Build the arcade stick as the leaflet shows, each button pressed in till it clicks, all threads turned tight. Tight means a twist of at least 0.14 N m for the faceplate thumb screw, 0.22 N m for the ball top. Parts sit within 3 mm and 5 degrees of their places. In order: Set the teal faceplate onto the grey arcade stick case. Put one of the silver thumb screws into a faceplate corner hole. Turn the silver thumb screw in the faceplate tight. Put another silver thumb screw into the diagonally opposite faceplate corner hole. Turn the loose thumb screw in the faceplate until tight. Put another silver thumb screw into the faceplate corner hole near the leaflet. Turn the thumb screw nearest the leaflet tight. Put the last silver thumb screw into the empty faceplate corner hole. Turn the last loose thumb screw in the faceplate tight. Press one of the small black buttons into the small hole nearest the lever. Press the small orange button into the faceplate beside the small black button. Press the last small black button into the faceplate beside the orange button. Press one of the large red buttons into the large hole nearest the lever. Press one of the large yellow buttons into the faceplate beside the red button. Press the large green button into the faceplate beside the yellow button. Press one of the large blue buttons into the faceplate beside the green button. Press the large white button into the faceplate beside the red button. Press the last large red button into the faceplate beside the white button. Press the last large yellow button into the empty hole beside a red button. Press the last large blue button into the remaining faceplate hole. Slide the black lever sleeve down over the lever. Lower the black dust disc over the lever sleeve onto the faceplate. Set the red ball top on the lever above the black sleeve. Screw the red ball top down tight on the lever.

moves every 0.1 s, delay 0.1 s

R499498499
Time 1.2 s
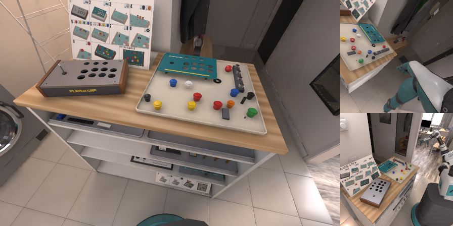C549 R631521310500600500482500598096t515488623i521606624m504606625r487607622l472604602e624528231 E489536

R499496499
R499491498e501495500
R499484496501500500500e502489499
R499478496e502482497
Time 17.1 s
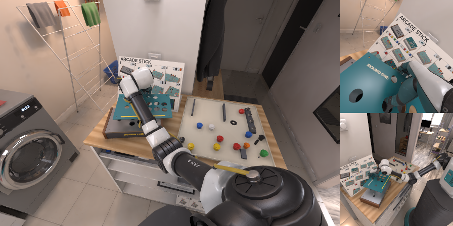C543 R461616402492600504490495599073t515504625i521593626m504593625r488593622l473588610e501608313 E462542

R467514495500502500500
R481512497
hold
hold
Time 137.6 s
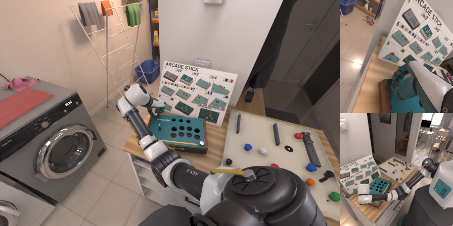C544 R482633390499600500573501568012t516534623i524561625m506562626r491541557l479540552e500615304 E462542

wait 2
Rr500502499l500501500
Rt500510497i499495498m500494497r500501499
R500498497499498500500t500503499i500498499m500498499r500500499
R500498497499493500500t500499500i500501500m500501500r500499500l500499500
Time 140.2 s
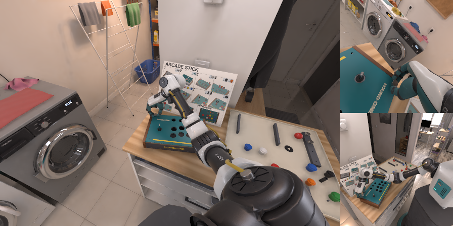C544 R482633390500600499401500514015t515532624i524562625m506563626r490540566l479539559e536610320 E462542

R499498498500556500500t502514496i499492498m500489496r500500497l501501497
R499497499500556499500r500500497
R499497499500555499500l501501498
R499498498500556499500r500500497l500500498
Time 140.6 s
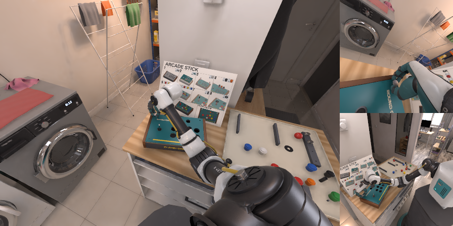C543 R482633390499600499437500578012t515534624i524561625m506562625r490540562l479540556e532620309 E462542

R499498498500556499500l500500498
R499498498500556498500
R499498498500557498500r500501498l500501498
R499498498500556498500
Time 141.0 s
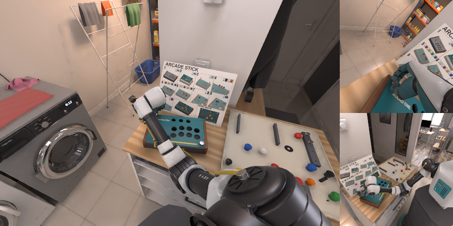C543 R482633390498600499507501600012t515534624i524560625m507562626r490540559l479540553e513622302 E462542

R499498498499555498500
R499498498499552499500t501511497i498495498m499492497l500500499
R500497498500533499500t500504499i499498499m500497499l500499500
R500497497500508499500t500499500i500501500m500501500r500500501l500500501
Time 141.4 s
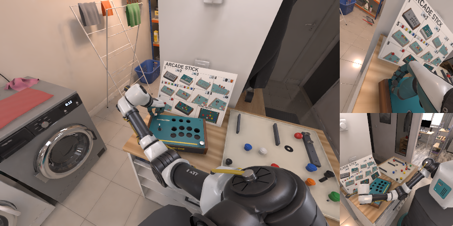C543 R481633390499600500573501569013t516534624i524561625m507562626r490541557l479541552e498613306 E462542

R500498497499479499500t500497500i501503500m500503500
R500498497499459500500t500495500i500505500m500505500
R501498498500447500500t499494500i500506500m500506499r500499503l501499502
R501498499501445501500i499505500m500504500r500498503l501498503
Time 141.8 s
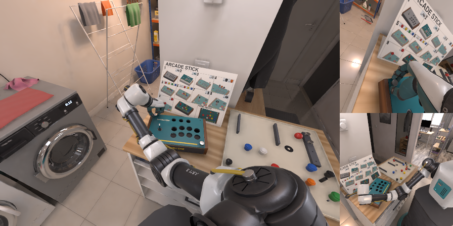C543 R482633389500600499561501579019t516531624i525564625m506565626r490541558l478541553e501616304 E462542

R501498499501444501500i499502500m500501500r500498503l500499502
R500498499500444501500r500500502l500500502
R500498499500444500500i500499500r500500502l500500502
R500498499500444501500r500500502
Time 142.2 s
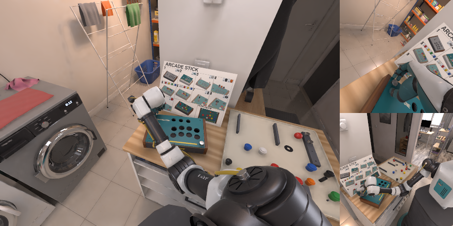C543 R482633390500600499491501600027t515526624i524569625m506569626r491539562l479540555e516623303 E462542

R500498499500444501500r500500502l500500502
R500498499500444501500r500500502l500500502
R500498499500445501500
R501497500499445502500t500504500i500495500m500494500r499501502l500499502
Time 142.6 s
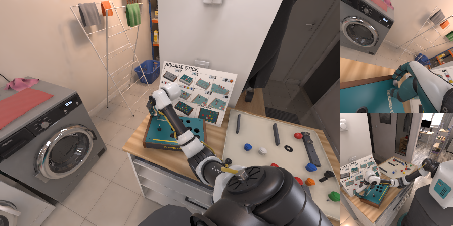C543 R482633390501600500425501566027t515526624i524568625m507568626r491539564l479540558e533619311 E462542

R501497500499445502500
R500497500499448502500t500504500i500495500m500494500
R499497499500467501500t500504500i500495500m500499499
R499497498500492501500
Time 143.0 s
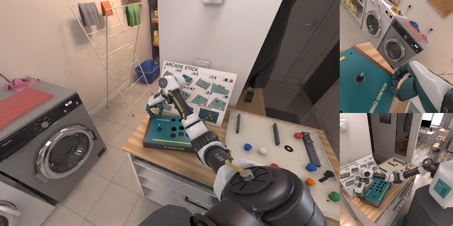C544 R482633390500600500400500498018t515530624i524563625m506563626r490540566l478539560e533608323 E462542

R501498497500521500500t500499500i500499500m500499500
R501498498500542499500t501506498i499498499m500495499r500500499l501500499
R500498498500553499500t501511497i499495498m499492498r500500497l501500497
R499498498500555500500t502516495i498492497m499490496
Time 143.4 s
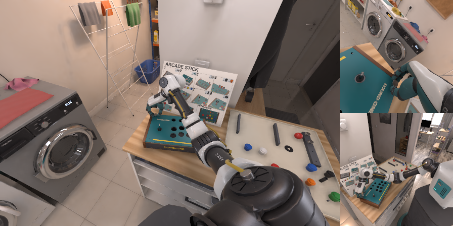C544 R482633390500600500401500514016t515531624i524561626m507563626r490540566l478539560e536610320 E462542

R499498498500556500500r500500497
R499498498500556500500i499492497m500489496r500500497l501501497
R500498498500556500500t501514496
R500498498500556499500r500500497
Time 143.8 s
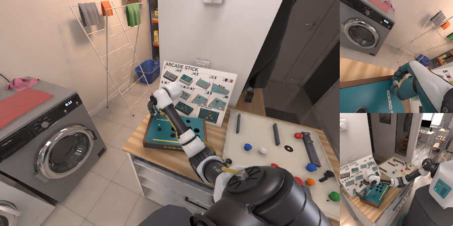C543 R482633390499600499437500578012t516534624i524560625m506562626r490540562l479539557e531620309 E462542

R500498498500556498500r500501497l500500498
R499498498500555498500
R499498498500555498500t500513495r500501497l500500498
R500498498499556499500
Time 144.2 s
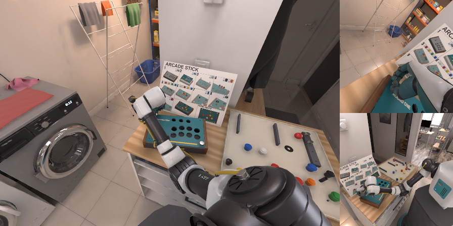C543 R482633390499600500507501600012t516534624i525560625m507562626r490540559l479540554e513622302 E462542

R500498498499556499500
R500497498499553499500r500501499l500501499
R500497497500535498500
R500497497500516499500
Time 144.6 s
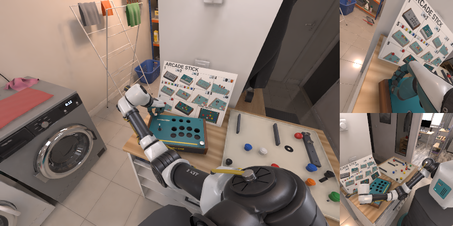C544 R482633390499600500573501569012t516533624i525560625m507562626r490541557l479540552e499613305 E462542

Ri498493498r500501499l500501499
hold
hold
R499498498499498500500t500507498i499496499m500495498
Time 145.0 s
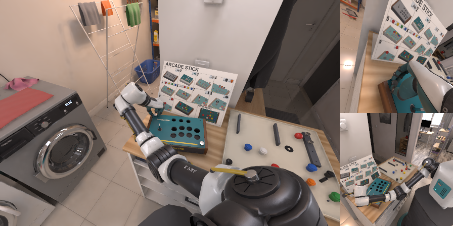C544 R482633390499600501582500558012t515533624i524560625m507562626r490542556l478541551e496611307 E462542

R499499498499493500500t500501500i500500499m500500501r500500501l500499501
R499499498499476500500t500498500i500502500m500502500
R499499498499458500500t500496500i500504500m500504500
R500499498499447500500t500494500i500505500m500506499r500499502l501500502
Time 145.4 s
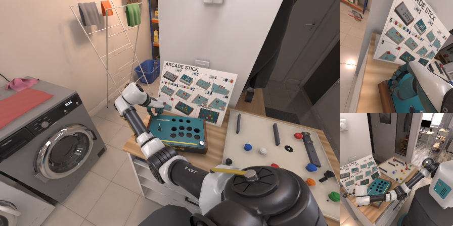C543 R481633390499600500574500567015t516532624i525562625m507563627r490542557l478541552e498613306 E462542

R500498498500446500500t500495500i499506500m500505499r500498505l500500503
R500498498501446501500i499504500r500499504l501499503
R500499499500446501500m500500499l501498503
R501498499500445501500t500499501m500499500r500500502l501498503
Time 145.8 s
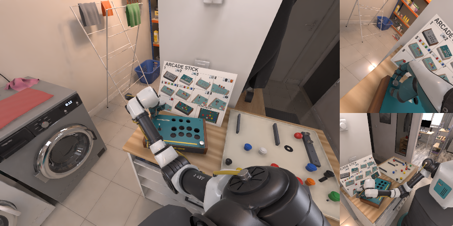C543 R481633390500600499511501599026t515527624i524568625m507569625r490541561l478540554e511622302 E462542

R501498499500445501500t500504501i500496500m500495500r500499505l500500504
R501498498500445501500t500504500
R501498498500449501500t500505500i500496500m500495500
R500498499500466501500t499505500i500496500m500495500
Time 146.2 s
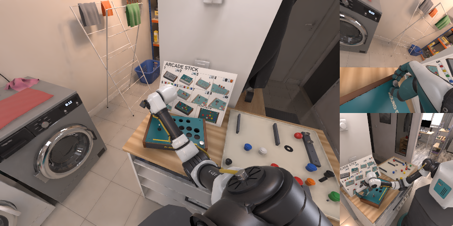C543 R481633390500600500441500581021t516529625i524565625m507565625r490540565l478539559e529621308 E462542

R500498499i500496500m500499500
R499498498499497501500t500501500i500496500
R500498498t501509497i499497499m499495498r500501499
Rt502518494i499494498m499490496r500500497l501500498
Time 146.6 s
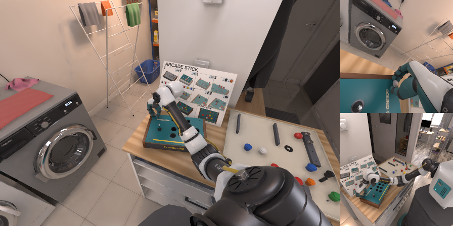C544 R481633389500600500419500559016t515531625i524561625m507564626r490540566l478539559e535618312 E462542

R500498499500504500500t502519493i499494497m499489495
R500498499500521500500t502519493i499493497m500489495r500500497l501500497
R499498499500541500500r500500497
R499498499500552499500t502521492i498491497m500487495l500500498
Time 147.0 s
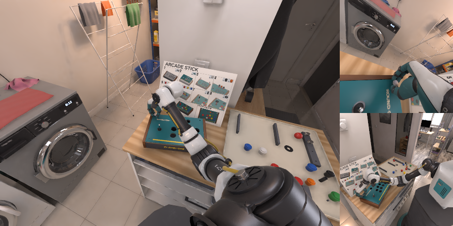C543 R481633389499600499426500567012t515534624i524560624m506562625r491540563l479540557e534619311 E462542

R499498499500556499500m499487495r500500497l500500498
R499498499500556499500t504524491i498490497m499485494r500500497l500500498
R499498499500556499500t506527489m498483493l500501498
R500498499500556498500t507528488i498490496m499482492r500501497l500501498
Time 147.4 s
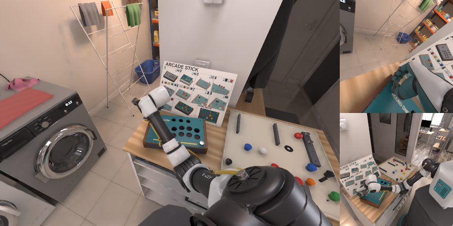C543 R481633390499600499488501599011t512534624i523559624m507563625r491540560l479540554e517623303 E462542

R501498499500556498500l500501498
R501498499500556499500t509528488i498490496l500501498
R501498499500553499500m497481491r499501499
R501497498500535499500t513528488l500501499
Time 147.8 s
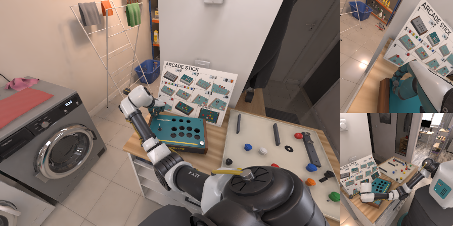C544 R481633390499600500559501580011t509535623i524557624m509564626r491541557l479541552e501616304 E462542

R502497497500516499500
Rt514528487i498493497r500502499
hold
Rt515527488
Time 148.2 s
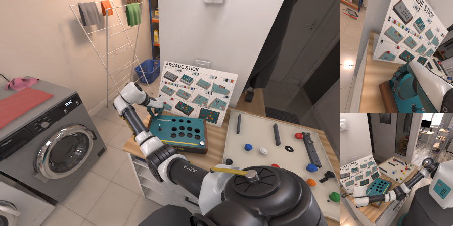C544 R481633390500600500581500558009t509536623i524557624m505564626r490542557l478542551e496611307 E462542

Rt508514496i499496499m501490496
Rt499500500i500499500m500499500r500499500
Rt499498500i500502500m500502500
Rt499497500i500503500m499503500
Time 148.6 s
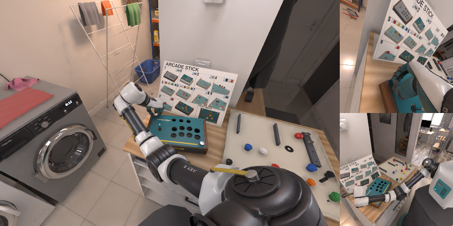C544 R481633390500600500581500558011t510535623i525558624m505565626r490543556l478542551e496611307 E462542

hold
Rm500501500
Ri499499499m500499500
hold
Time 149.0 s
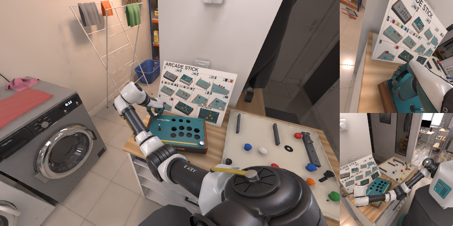C543 R481633390500600500581500558017t509532623i525561624m505567626r490542556l478542551e496611307 E462542

R500499498500499500500t502495501i499504500m501501500r500499502l500499503
R500499498500497500500t504494501i499507501r500498506
R500499498500485500500t504495501i499508501m501502499r500499505l501498506
R500498498500467500500t503497500i499504501l500499503
R500498498500452500500t502499500i500500501r500500502l500500503
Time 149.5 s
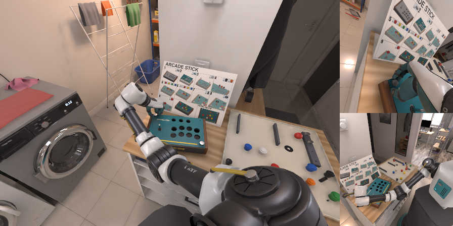C543 R481633390500600500577500564025t513527624i524568625m505568626r490540561l478541554e497612306 E462542

R501498498500447501500m501500500r500500502l500500502
R501498498500446501500
R501498498500445501500r500500502
R500498499501446500500r500500502l500500501
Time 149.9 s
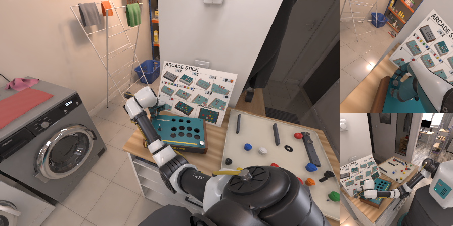C543 R481633390500600499520501598027t514526624i524568626m506568625r490540563l478540558e509621302 E462542

R500498499501445501500r500500502
R500498499500445501500t501505500i500493500m500495500r500500502l501499501
R501498498499445501500l501499501
R501498498500457501500t500505500i500493499m500495500
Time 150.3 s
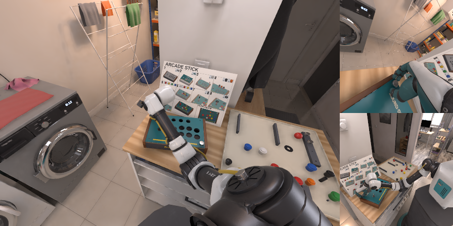C543 R481633390500600500449500586025t515527624i524567626m507567625r490540565l478540559e527622307 E462542

R501498499500476502500t500504500m500495500
Rt500501500m500499500
Rt501511497i499493498m499495498r500500498l500500499
R500498498t502522492i498487496m499490495r500500497l500500497
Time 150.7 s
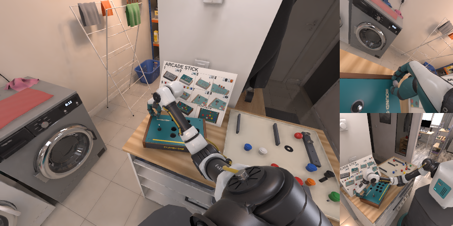C544 R481633390499600500419499559015t515531625i524561625m507563626r490540566l479539560e536617312 E462542

Rt503529487i497484494m499486493
R500498499500512499500r500500497
R499498499500532499500t503528488i497485494m500485493r500500497l501501497
R499498499500548499500
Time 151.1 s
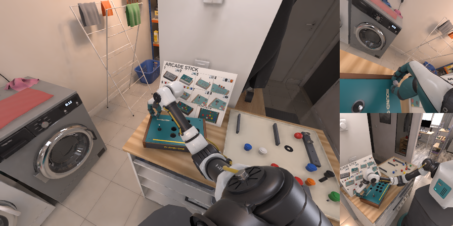C543 R481633389499600499422500563011t515534624i524559625m506562625r490540563l479539557e535618312 E462542

R499498499500555500500r500500497
R500498500500556499500t509528488i497488495m498483492r500500497l500500498
R501497500500556499500
R502497500500556498500t516528488i498491496m497481491r499501497l500500498
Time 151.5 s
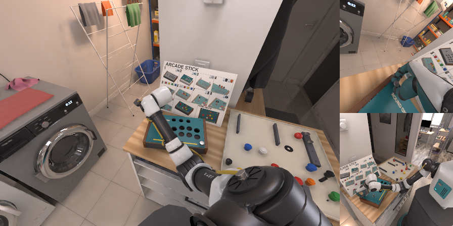C543 R481634390498600499479501598009t506535623i523554624m508564625r491540560l479540554e520623304 E462542

R503497500500557498500i499493497l500501498
R504497499500557498500i499496498m498479490
R504498498500556498500t502520491i499493497m499478490r500501499
R504498496499545498500
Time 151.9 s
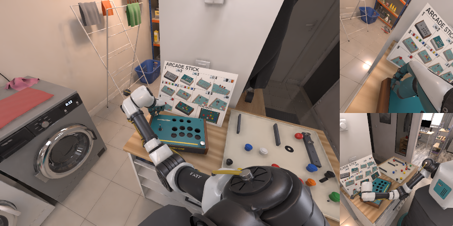C544 R481633390498600500551501586002t520541622i523551623m506564626r490541557l479541552e503617303 E462542

R504498495499525499500t498521490m499482493r500502499l500501499
Rt499523489
R503498494499502499500
Rt500522490i497493497m498481492
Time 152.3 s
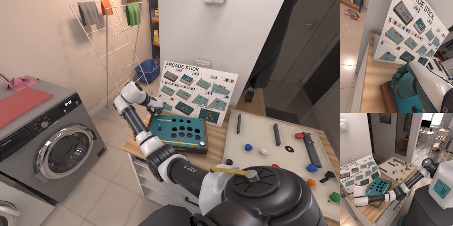C544 R481633390499600501581500559002t520540622i524550623m508565626r490543556l478542551e497611306 E462542

hold
Rt499521491m499482492
Rt499515494i499494498m498486495
R503499495t500505498i500498499m499495498
Rt500499500i501501500m500501500
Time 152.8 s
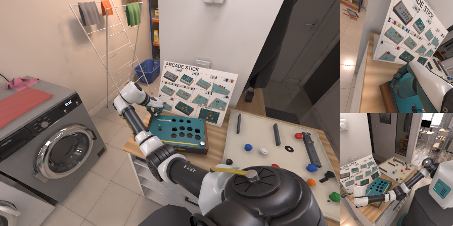C544 R481633390500600501581500558002t520540623i523550623m507564627r490543556l478542550e496610307 E462542

Rt500497500i500504500m501503500
Rt500495500i500505500m500505500
Rt497488501i501514501m499508499r500498504l500498504
Rt496488501i501517501m499506498r500499504l500499503
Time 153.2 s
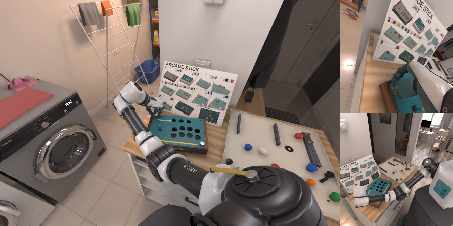C544 R481633390499600500581500558009t520537623i524553623m507568627r490543556l478542550e496610307 E462542

Rt496491501i501519502m499500499r500498507l501498506
Ri499509501m500496499l501499503
Ri499501501m500496500r500500504l500500502
R499497499t499498501m500499500r500500502l500500502
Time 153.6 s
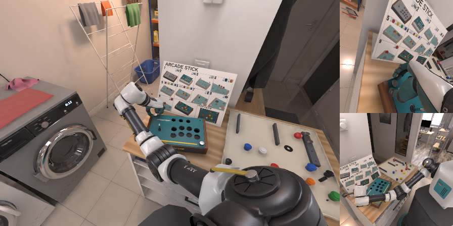C543 R481633390500600500581500558031t516525624i525573625m506571625r490541562l479539556e496611308 E462542

R499489499i500498500r500500502
R500480499t499499500r500500502
R500476499r500500502l500500502
R500479498
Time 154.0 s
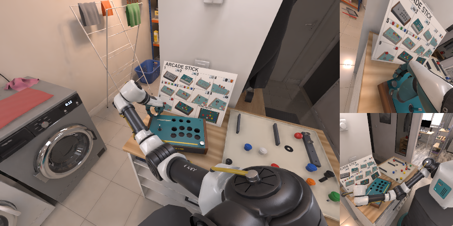C543 R481630390500600500581500558031t515523625i524570625m506570625r490541565l478539558e496609308 E462542

R500486499
Rl501500501
hold
hold
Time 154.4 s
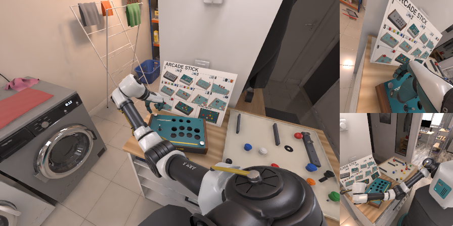C543 R481625390500600500581500558031t515523624i524570625m506570625r490541566l479539560e495608310 E462542

B499499496
B495496484
B490492468
B485489453
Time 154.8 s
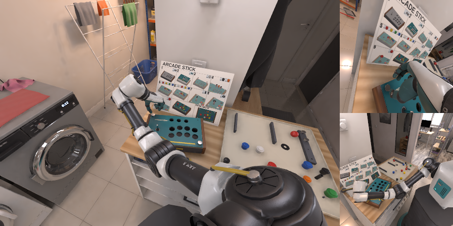C544 R482625390500600499581500558031t515523624i524570625m506570625r490541566l479539560e495608309 E462542

B481487441
B478485432
B478484430
B478484432
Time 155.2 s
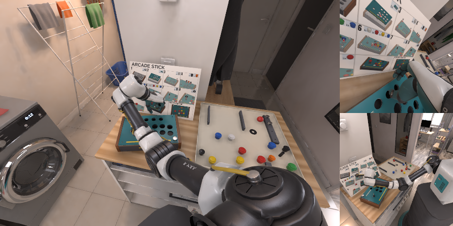C544 R482625390500600500581500558032t515523624i524570625m506570625r490541566l479539560e491608309 E462542

B481486440
B484489450
B489492464
B495496482
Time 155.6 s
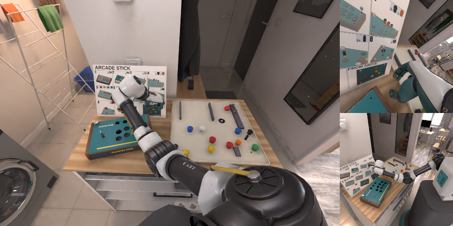C543 R481625390500600499581501558032t515523624i524570625m506570625r490541566l479539560e492608310 E462542

hold
hold
hold
hold
